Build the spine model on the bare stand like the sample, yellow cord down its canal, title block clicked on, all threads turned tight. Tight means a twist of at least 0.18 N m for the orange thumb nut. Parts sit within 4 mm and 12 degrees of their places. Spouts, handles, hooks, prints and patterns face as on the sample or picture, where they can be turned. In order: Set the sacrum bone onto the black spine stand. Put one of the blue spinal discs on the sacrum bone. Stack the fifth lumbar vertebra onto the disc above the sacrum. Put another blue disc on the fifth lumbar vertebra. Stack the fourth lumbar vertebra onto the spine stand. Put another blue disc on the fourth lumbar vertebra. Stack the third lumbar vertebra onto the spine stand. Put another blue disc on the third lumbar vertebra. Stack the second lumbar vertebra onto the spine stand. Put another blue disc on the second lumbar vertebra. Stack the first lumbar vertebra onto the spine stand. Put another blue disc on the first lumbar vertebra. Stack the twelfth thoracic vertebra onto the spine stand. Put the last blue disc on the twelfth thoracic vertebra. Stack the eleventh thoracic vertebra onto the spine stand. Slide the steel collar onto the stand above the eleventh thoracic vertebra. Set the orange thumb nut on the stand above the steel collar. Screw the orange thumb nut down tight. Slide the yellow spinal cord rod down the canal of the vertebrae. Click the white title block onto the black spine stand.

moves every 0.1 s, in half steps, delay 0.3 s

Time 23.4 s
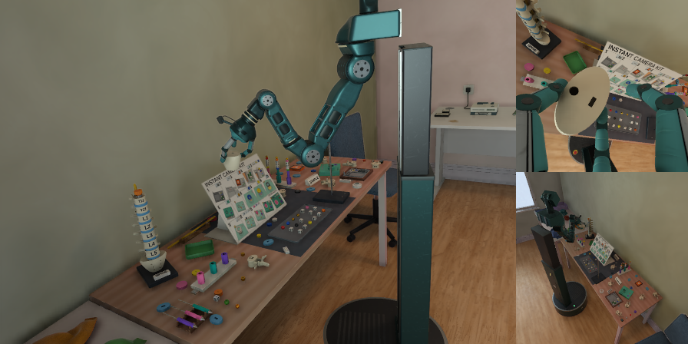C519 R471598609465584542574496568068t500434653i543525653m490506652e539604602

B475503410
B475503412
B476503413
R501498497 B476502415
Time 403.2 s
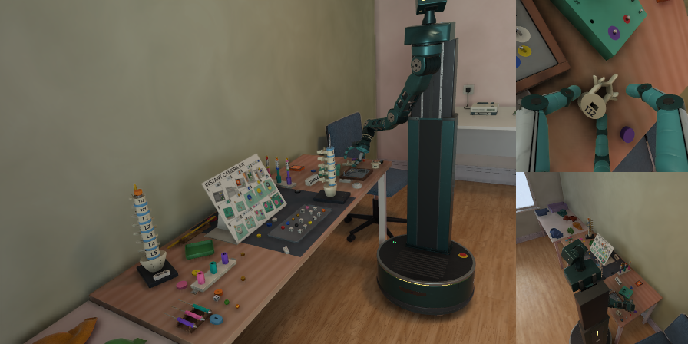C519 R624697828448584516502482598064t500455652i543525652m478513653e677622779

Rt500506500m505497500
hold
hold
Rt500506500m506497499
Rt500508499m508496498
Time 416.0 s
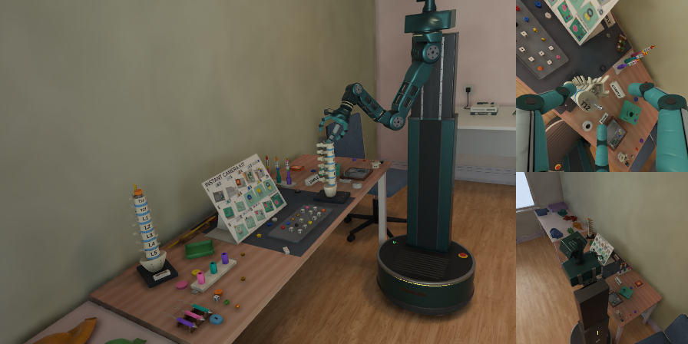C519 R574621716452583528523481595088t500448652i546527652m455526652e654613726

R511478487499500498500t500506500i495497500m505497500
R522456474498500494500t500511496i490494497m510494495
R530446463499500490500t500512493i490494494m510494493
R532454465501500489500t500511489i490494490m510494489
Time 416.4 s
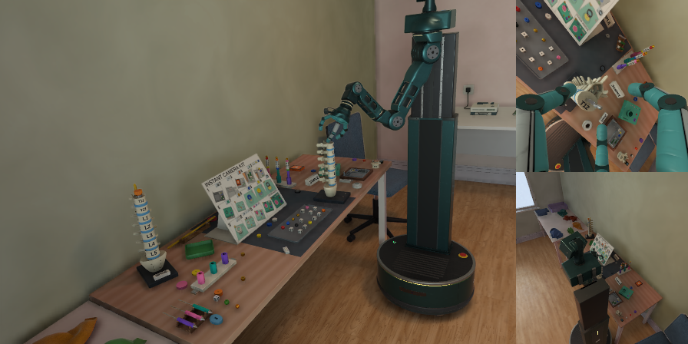C519 R574620716452583528523481595088t500448652i546526652m455526653e654613726

R522472475500500492500t500510488i490494487m505497493
Rt500504494i496498493m504498493
Ri497498494m503498494
Ri499499498
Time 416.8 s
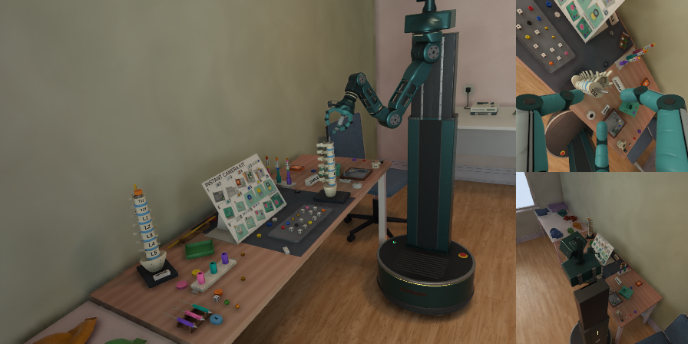C519 R580610709457586528522480595058t500463643i533519644m468518643e649609721

Rt500501499
Rt500502498
Rt500502500i498499499m502499499
Rt500499501i500500499m501500500
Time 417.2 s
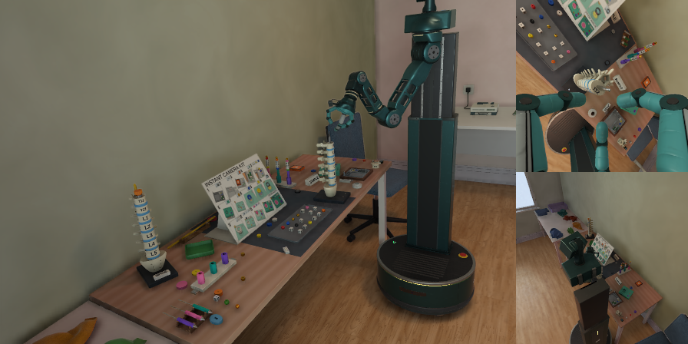C519 R581610708458587527522480596049t500466639i528516637m472516637e648608720

Rt500501500i499499499m501499500 B504500500
Rt500501498i501500501m499500501 B508500500
Ri501500501 B513500500
B518500500
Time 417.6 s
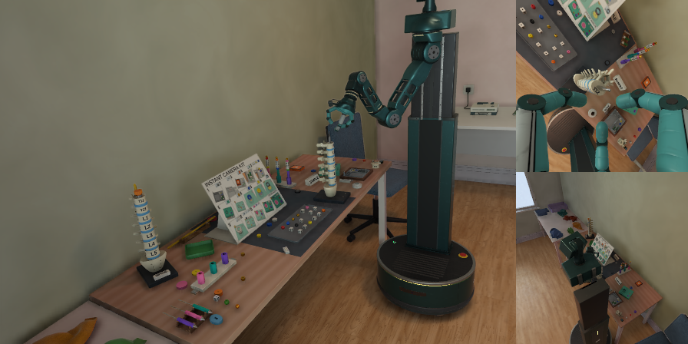C519 R581610708458587528522480596047t500467639i527516636m473516636e648608720

B523500500
B527500501
B531500501
B535500501
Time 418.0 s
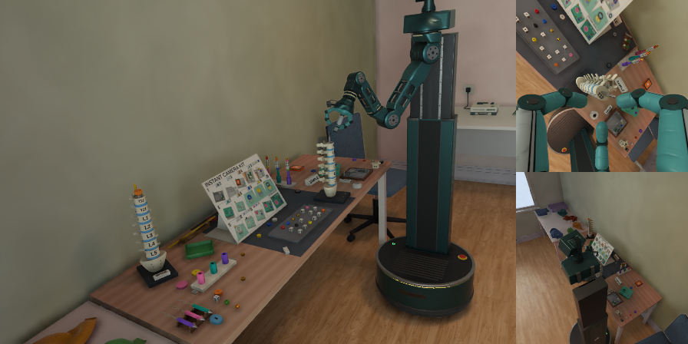C519 R578610703458587527522480596047t500468637i527516637m473516637e645608716

B540500501
B543500501
B547500501
B551500501
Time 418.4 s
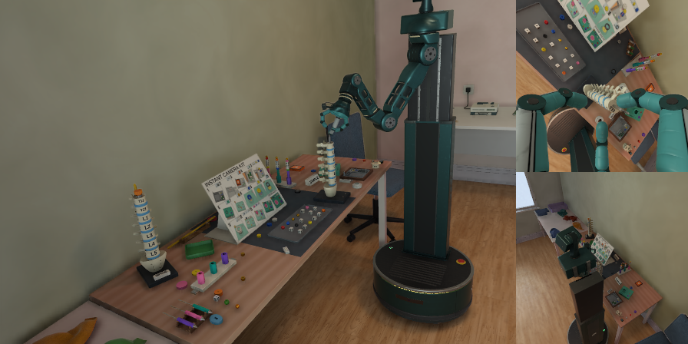C519 R570610692458587527522480596047t500468637i527516637m473516637e638608706

B555500501
B558500501
B561500501
B564500501
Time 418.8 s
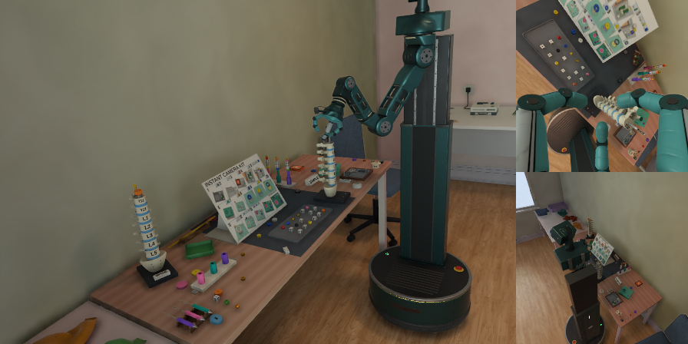C519 R559610675458587527521480596047t500468637i527516637m473516637e628608689

B566500501
B569500501
B570500502
B573500502
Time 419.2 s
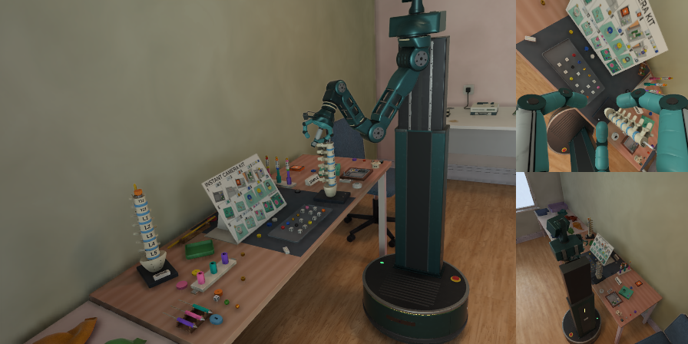C519 R547610656458587527521480596047t500468637i527516637m473516637e614608668

B575500502
B576500501
B577500501
B579500501
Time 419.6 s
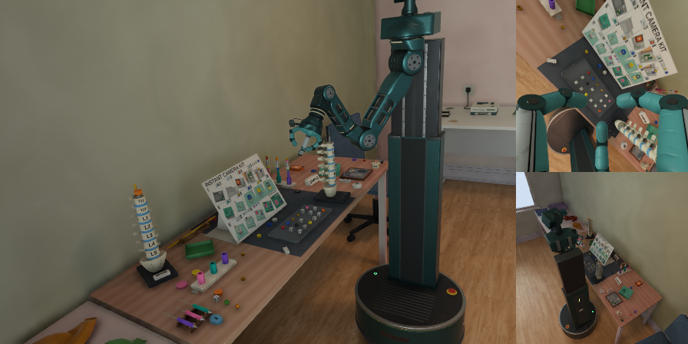C519 R529610628458587527521480596047t500468637i527516637m473516637e598608644

B579500502
B580500502
B579500502
B579500502
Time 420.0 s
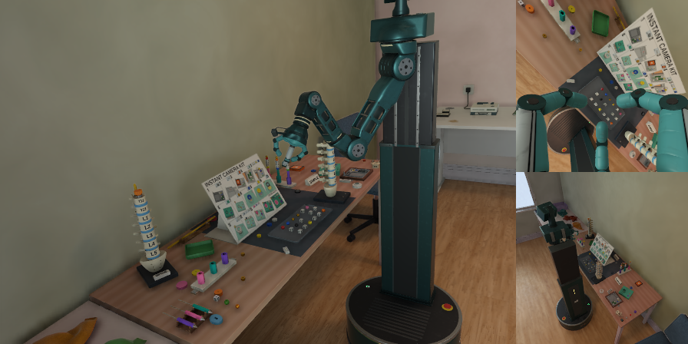C519 R514610604458587527521480596047t500468637i527516637m473516637e581608617

B579500502
B578500501
B577500501
B576500501
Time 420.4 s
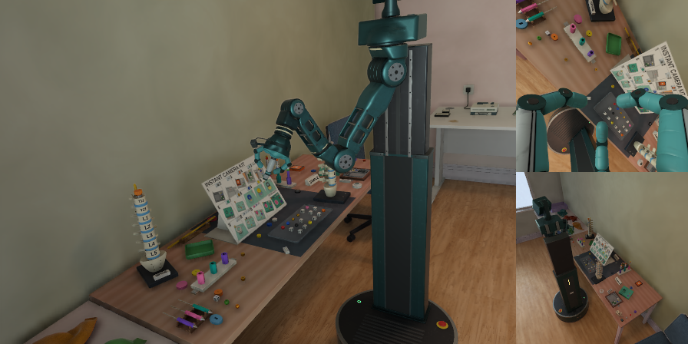C519 R494610572458587527520480596047t500468637i527516637m473516637e563608588

B575500502
B573500502
B570500502
B568500501
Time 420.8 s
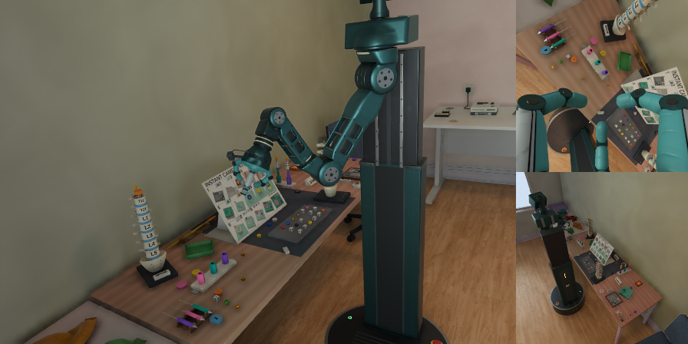C519 R477610544458587527520480596047t500468637i527516637m473516637e546608561

B566500501
B564500501
B560500501
B557500501
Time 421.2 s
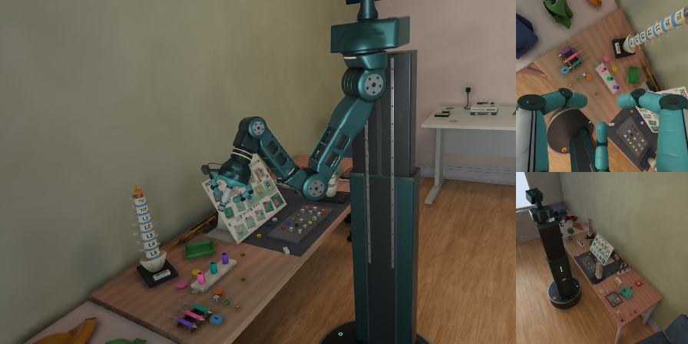C519 R462610519457587526519480596047t500468637i527516637m473516637e531608536

B554500501
B551500501
B547500501
B542500501
